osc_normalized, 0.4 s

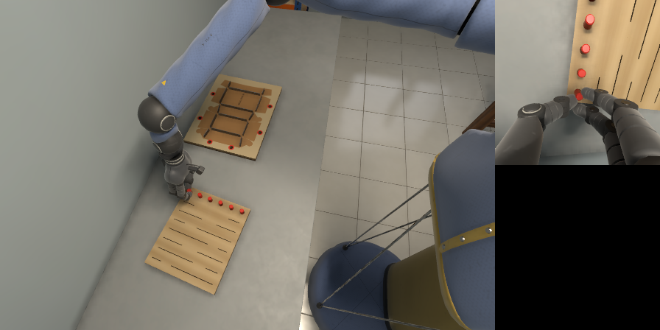R 826 -94 43, 1 7 -100, 9 99 7, 0, tips 0 -11 176, 15 15 179, -15 3 175. Base. Camera 495 257 904, 14 -48 -86, -97 -22 -4

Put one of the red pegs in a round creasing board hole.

[0.003, -0.054, 0.155, 0.003, -0.001, 0.013, 1.00, 0.000, 0.000, 0.000, 0.000, 0.000, 0.000, 0.000, 0.000, 0.000, 0.000, 0.000, 0.000]
